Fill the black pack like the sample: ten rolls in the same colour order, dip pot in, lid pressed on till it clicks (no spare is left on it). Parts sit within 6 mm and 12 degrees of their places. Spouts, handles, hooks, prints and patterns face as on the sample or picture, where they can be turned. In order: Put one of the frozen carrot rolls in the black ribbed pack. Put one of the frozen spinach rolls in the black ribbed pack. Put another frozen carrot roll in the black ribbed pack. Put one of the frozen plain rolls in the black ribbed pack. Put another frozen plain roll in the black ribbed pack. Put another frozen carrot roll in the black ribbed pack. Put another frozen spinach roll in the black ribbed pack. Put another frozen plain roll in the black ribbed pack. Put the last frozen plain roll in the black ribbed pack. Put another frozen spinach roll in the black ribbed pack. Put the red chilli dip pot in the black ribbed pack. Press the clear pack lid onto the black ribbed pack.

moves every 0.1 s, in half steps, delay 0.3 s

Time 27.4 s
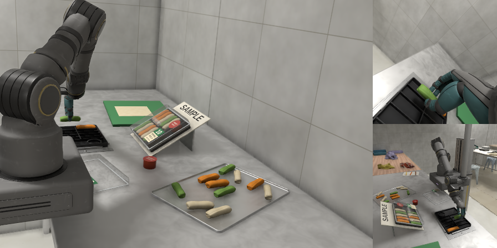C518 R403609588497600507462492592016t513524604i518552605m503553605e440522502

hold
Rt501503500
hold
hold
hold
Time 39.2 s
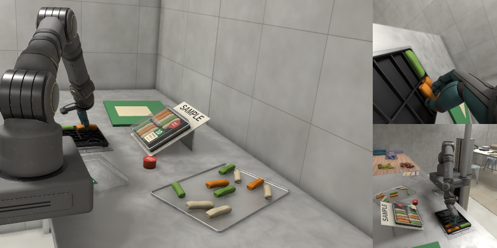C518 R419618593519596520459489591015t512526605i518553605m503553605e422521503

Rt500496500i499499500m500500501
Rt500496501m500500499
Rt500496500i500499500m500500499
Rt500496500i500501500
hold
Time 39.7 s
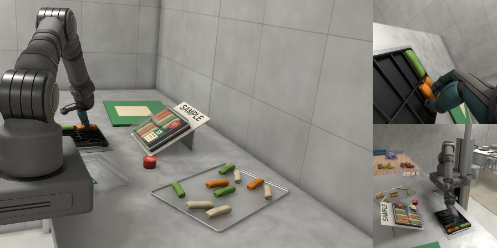C518 R419618593520596520459489591017t512523605i517553605m503553606e422521504

Rt499497500
Ri501501500
hold
Ri501500500
Ri500499500
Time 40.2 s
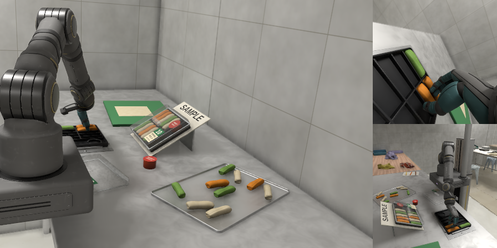C518 R419618593520596520459489591022t512518605i517552605m503553604e422522504

hold
hold
Ri500501501
hold
Ri500502501
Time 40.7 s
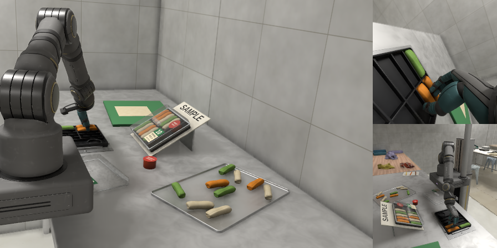C518 R419618593520596520459489591023t512517605i518552605m503553604e422522504

R502498498
R504482494i499501500
R510462488
R529446465500500502500i500501500
R553444435498502502500t500499500
R574454408498502504500i501500500e523428444
R588468392496504504500e521432442
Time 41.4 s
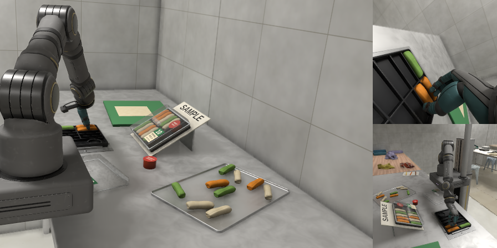C518 R420615593520596520459489591024t512517605i517553605m503553604e423520503

R594482384496506506500
R597490382496506506500
R597496382496506506500
R597498382496506506500
R597500382496506508500
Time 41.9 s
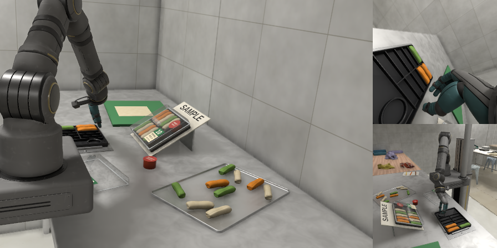C518 R435607575517597519461489592025t511516605i518554606m503553604e428507493

R597500382496506508500
R597500382494506508500
R597500380494508508500e531484463
R597500380494508508500
R597500382496508508500
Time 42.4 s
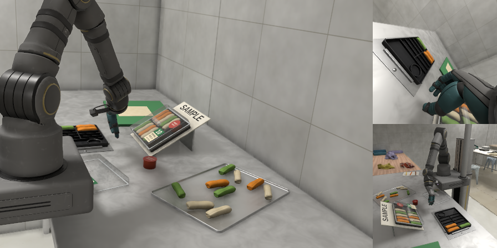C518 R454607551514598516465490593025t511516605i518554606m503553604e435499483

R596498384496508508500
R597498382496508508500
R597500382496508508500
R597500382496506508500
R597500382496506508500
